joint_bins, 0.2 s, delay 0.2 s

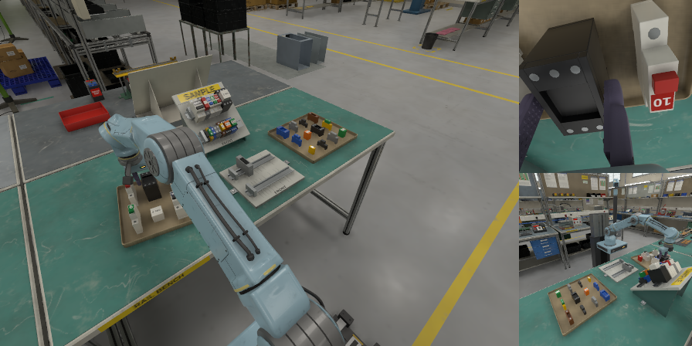R joints 0 59 11 53 -33 82 -2, 740 48 73, 0 0 -100, 22 97 0, 54. Torso joints 518. Base. Camera 5 131 653, 58 -48 -66, -63 -77 0

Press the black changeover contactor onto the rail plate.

128 128 128 129 128 127 128 123 128 128 128 128
